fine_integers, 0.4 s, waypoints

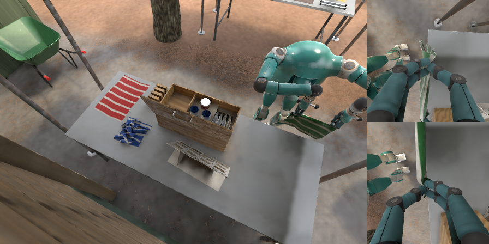R 409 -18 240, 4 0 -100, 99 -15 4, 0, tips 0 -10 144, 12 1 146, -12 2 146. L 441 219 241, 3 -2 -100, 99 -15 4, 0, tips 0 7 145, 12 -4 146, -12 -4 146. Base. Camera 1291 -527 1382, -46 -17 -87, -29 96 -3
40864,-1831,23970,23609,20268,461,0,0,-1028,14422,1151,140,14577,-1151,185,14603,44091,21916,24118,23571,20231,209,0,0,740,14537,1151,-388,14634,-1152,-400,14558,0,0,0

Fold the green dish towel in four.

40628,-1855,24470,23810,20441,77,0,0,217,13843,1151,-892,14098,-1152,-871,14072,43912,21976,24622,23732,20373,-61,0,0,-897,13750,1152,786,14088,-1152,594,14093,0,-1,0
